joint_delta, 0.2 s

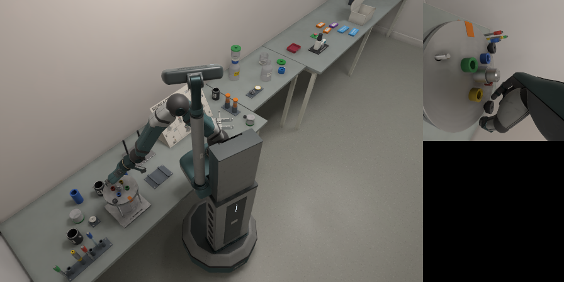R joints -76 27 120 -19 -54, 219 551 206, 58 28 -77, -44 90 -1, 27, tips 15 18 124, 15 77 125, 6 43 74. Torso joints 663. Base. Camera -773 521 1502, 56 -33 -76, -50 -87 0

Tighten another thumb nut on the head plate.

R500496459604509499t500500500i500500500m500500500 B500500500
